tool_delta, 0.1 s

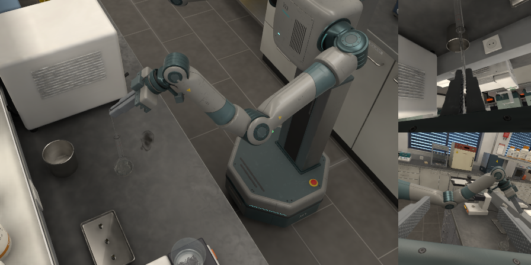R 41 800 1298, 16 15 -98, -98 -7 -17, 128. L -246 964 849, -74 67 -3, 4 0 -100, 6. Camera 2195, 1 78 62, 100 -1 0

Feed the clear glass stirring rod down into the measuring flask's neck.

R500500500500500500500 L539500534500500500494
